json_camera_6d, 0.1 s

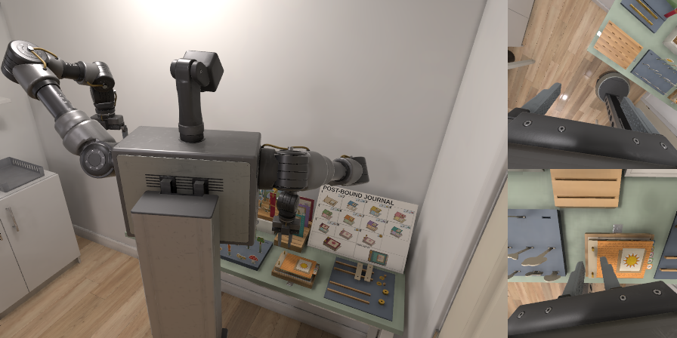R 130 315 1353, -3 89 45, 98 11 -14, 29. L -571 -97 1286, -3 89 45, 100 6 -6, 110. Base. Camera 1797, 3 -89 -45
{"right": {"position": [0.130, 0.315, 1.353], "rotation": [0.177, -0.438, 0.881, 0.984, 0.108, -0.144], "gripper": 0.029}, "left": {"position": [-0.571, -0.097, 1.286], "rotation": [0.081, -0.445, 0.892, 0.996, 0.061, -0.060], "gripper": 0.110}, "base": [0.000, 0.000, 0.000]}

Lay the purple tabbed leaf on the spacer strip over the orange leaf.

{"right": {"position": [0.148, 0.270, 1.375], "rotation": [-0.071, -0.451, 0.889, 0.997, -0.011, 0.074], "gripper": 0.029}, "left": {"position": [-0.571, -0.098, 1.286], "rotation": [0.081, -0.445, 0.892, 0.996, 0.061, -0.060], "gripper": 0.110}, "base": [0.000, 0.000, 0.000]}
